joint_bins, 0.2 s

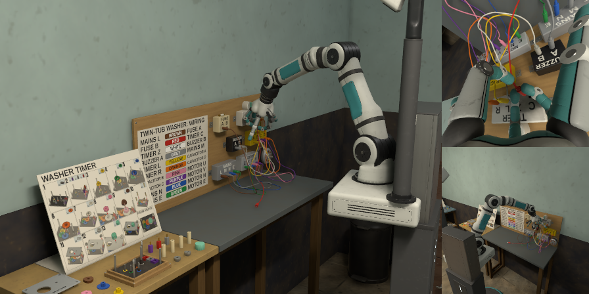R joints 31 22 91 -2 37 -22, 646 -353 261, 41 -27 -87, 90 -5 44, 19, tips 0 -17 133, 113 -37 129, 11 15 133, -11 14 133, -113 -37 129. Torso joints 644. Base. Camera -256 1889 721, 42 -88 -22, -90 -43 0

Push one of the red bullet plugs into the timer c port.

128 128 128 128 128 128 7 128 128 128 128 128 128 128 128 128 129 128 128 128 128 128 128 128 128 128
